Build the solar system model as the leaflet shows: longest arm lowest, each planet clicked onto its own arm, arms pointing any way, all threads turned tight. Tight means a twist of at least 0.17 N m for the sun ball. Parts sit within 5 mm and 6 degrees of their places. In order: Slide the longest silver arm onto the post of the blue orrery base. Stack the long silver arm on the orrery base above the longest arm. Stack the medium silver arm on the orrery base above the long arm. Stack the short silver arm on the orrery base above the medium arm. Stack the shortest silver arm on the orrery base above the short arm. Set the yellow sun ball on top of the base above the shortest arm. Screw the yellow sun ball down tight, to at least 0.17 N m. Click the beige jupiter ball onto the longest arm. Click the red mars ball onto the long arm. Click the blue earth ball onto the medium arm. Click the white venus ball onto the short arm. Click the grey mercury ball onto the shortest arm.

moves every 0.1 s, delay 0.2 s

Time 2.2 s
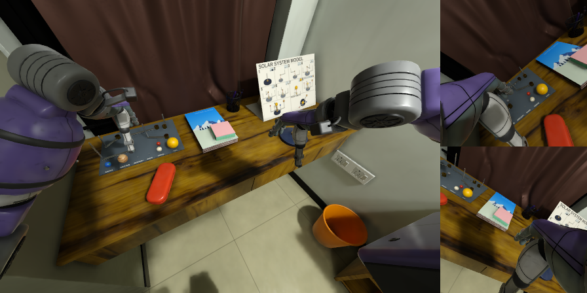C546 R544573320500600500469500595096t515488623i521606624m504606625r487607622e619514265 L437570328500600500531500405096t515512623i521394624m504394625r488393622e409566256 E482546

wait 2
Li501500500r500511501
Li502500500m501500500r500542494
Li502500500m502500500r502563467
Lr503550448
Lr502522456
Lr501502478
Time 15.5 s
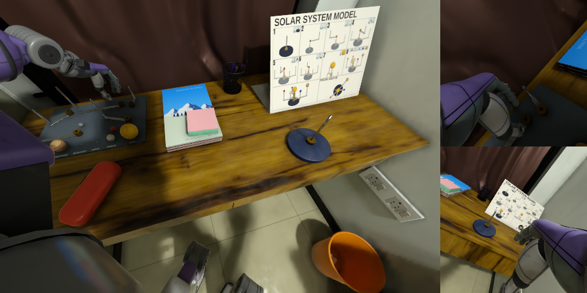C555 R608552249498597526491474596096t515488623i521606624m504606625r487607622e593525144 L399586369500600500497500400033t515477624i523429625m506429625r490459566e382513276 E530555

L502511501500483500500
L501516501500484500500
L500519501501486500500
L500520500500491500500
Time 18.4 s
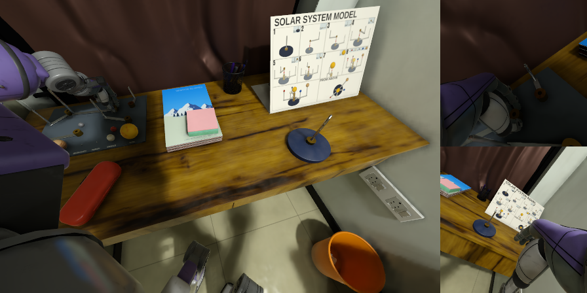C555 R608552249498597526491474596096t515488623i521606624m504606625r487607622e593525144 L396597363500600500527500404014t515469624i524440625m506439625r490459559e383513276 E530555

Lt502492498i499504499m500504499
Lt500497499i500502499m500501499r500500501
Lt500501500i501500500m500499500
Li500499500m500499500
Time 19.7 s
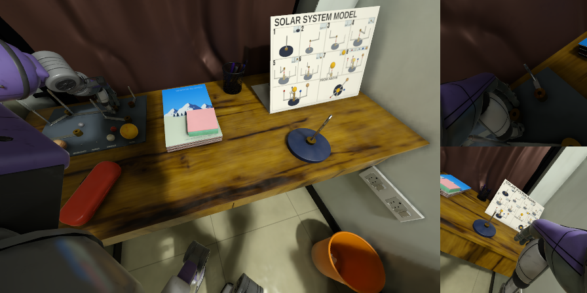C555 R608552249498597526491474596096t515488623i521606624m504606625r487607622e593525144 L396597363500600500527500404032t515477624i524430625m506430625r490460563e383513276 E530555

L500491500
L500482500e497497492
L500468500
L500459500500502500500
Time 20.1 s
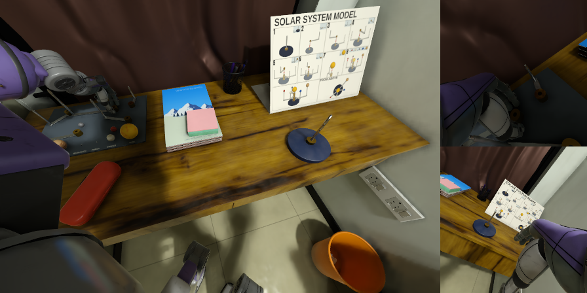C555 R608552249498597526491474596096t515488623i521606624m504606625r487607622e593525144 L396595363500600500527500404032t515477624i524430625m506430625r490459566e382512276 E530555

L500465500500510500500
L500476500500520500500
L500489500500527500500
L500494500500531500500e497507495
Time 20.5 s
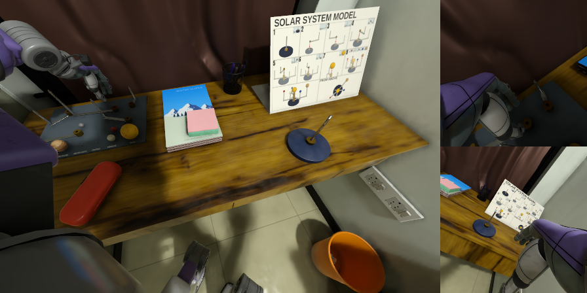C555 R608553249498597526491474596096t515488623i521606624m504606625r487607622e593525144 L396581363500600500521500402032t515477624i524430625m506429625r490459566e381509271 E530555

L499497500500532500500
L500498501500533500500
L500502501500533500500
L501503501500534500500
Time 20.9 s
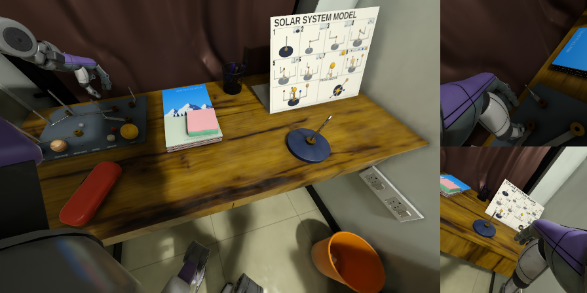C555 R608553249498597526491474596096t515488623i521606624m504606625r487607622e593525144 L396578363500600500481500402032t515477624i524430625m506429625r490459566e380510269 E530555

L501504500500533500500
L501504500500533500500
L500505500500533500500
L500506500500531500500
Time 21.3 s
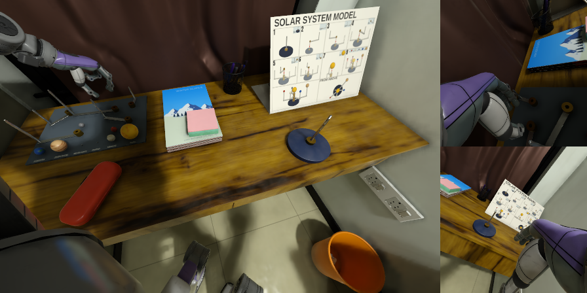C555 R608553249498597526491474596096t515488623i521606624m504606625r487607622e593525144 L396579363500600500439500421032t515477624i524430625m506429625r490459566e381518274 E530555

L500513500500520500500
L500519500500509500500
L500514499
hold
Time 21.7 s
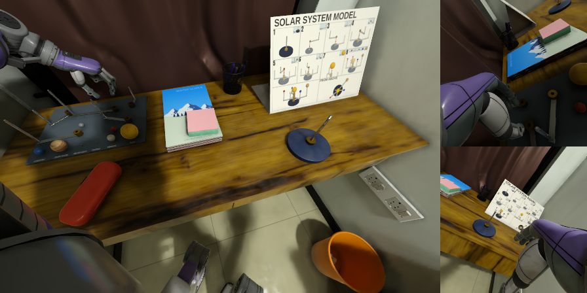C555 R608553249498597526491474596096t515488623i521606624m504606625r487607622e593525144 L397582363501600500412501452032t515477624i524430625m506429625r490459566e385522283 E530555

L500501500500500501500
hold
hold
L499505500500503500500
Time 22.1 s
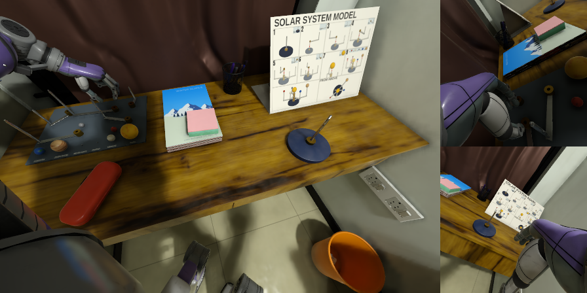C555 R608553249498597526491474596096t515488623i521606624m504606625r487607622e593525144 L397585363500600500411500454032t515477624i524430625m506429625r490459566e386523285 E530555

L499511500500505500500
L500519501500506500500
L500524501500505500500
L500522500
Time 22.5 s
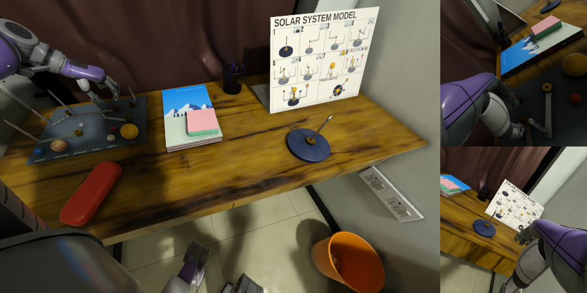C555 R608553249498597526491474596096t515488623i521606624m504606625r487607622e593525144 L396588363500600500410500457032t515477624i524430625m506429625r490459566e387524286 E530555

L500515500
hold
L500502500
hold
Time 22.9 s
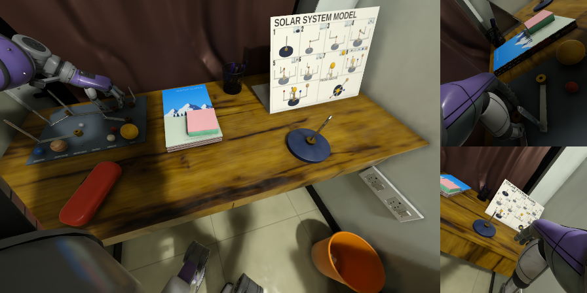C555 R608553249498597526491474596096t515488623i521606624m504606625r487607622e593525144 L396596363500600500408500461032t515477624i524430625m506429625r490459566e389526290 E530555

Lt500496500i500505500m500504500
hold
L500500500t500496500i500505500m500504500
Lt500497500i500505500m500504500
Lt500497500i500505500m500504500
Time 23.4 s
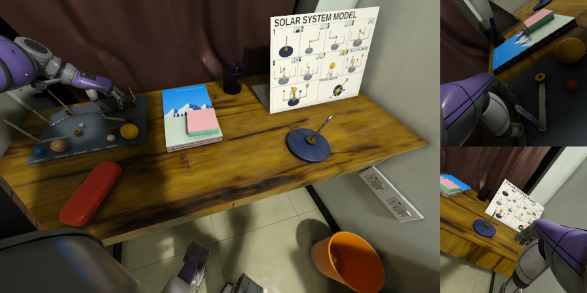C555 R608553249498597526491474596096t515488623i521606624m504606625r487607622e593525144 L396597363500600500408500461026t515474624i524433625m506432625r490459566e389526290 E530555

Lt500497500i500505500m500504500
Lt500497500i500505500m500504500
Lt500501500i500501500m500504500
Lm500504500
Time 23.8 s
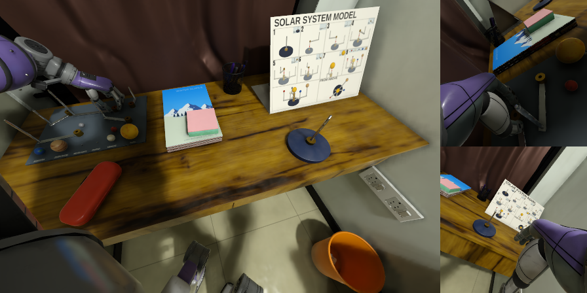C555 R608553249498597526491474596096t515488623i521606624m504606625r487607622e593525144 L396597363500600500408500461018t515471624i524439626m506437625r490459566e389526290 E530555

Lm500505500
Lt501493499i499504499m500501499
Lt501484496i498508498m500504498r500500498
Lt501485496r500500497
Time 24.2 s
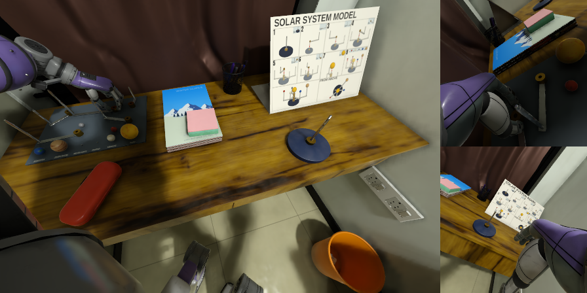C555 R608553249498597526491474596096t515488623i521606624m504606625r487607622e593525144 L396597363500600500408500461017t515473624i524440626m506441625r490459566e389526290 E530555

Lt501485495i498509497m500506497
Lt502483494i498510496m499507496r500500497
Lt502482494i498511496m499508496r500500497
hold
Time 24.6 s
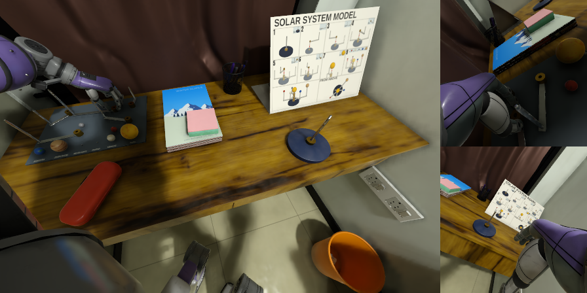C555 R608553249498597526491474596096t515488623i521606624m504606625r487607622e593525144 L396597363500600500408500461014t515470624i524440626m506441625r490459563e389526290 E530555

Lr500499497
Lt502481494
L501497500
L504492499m500507497r500499498
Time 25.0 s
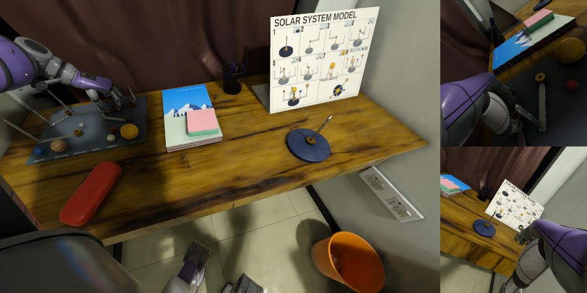C555 R608553249498597526491474596096t515488623i521606624m504606625r487607622e593525144 L396597363500600500408500461013t515470624i523441625m506442624r490459560e389527290 E530555

L505484499
L503477499
L504466499500501500500r500499499
L509456498500503500500t502480494
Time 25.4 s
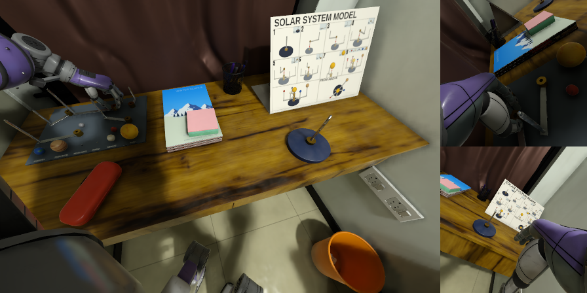C555 R608553249498597526491474596096t515488623i521606624m504606625r487607622e593525144 L398593363500600500408500461013t515470624i523441625m506441624r490458557e388525288 E530555

L518451496500504500500t502477492i498512495m500509496
L529453493499504500500t503475491i498514495m500510495
L538461490499505500500t503474490m499511495
L545468489500506500500e497500497
